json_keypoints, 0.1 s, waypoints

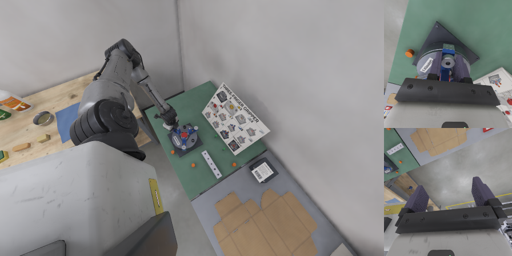R 318 -408 697, 0 0 -100, 0 -100 0, 94. L 179 439 117, 0 0 -100, 79 62 0, 27. Base. Head 70 66. Camera 180 56 917, 14 38 -91, 94 -34 0
{"right": {"points": [318.4, -408.1, 816.8, 318.5, -351.0, 696.9, 318.5, -465.0, 696.8]}, "left": {"points": [179.1, 438.8, 236.6, 197.3, 453.5, 116.6, 160.5, 424.6, 116.6]}, "base": [0.0, 0.0, 0.000], "head": [1.222, 1.151]}

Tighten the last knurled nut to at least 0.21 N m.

{"right": {"points": [318.4, -408.1, 817.2, 318.4, -351.0, 697.2, 318.4, -465.0, 697.1]}, "left": {"points": [179.1, 438.6, 237.0, 201.2, 456.5, 117.0, 156.6, 421.4, 117.0]}, "base": [0.1, 0.2, -0.001]}
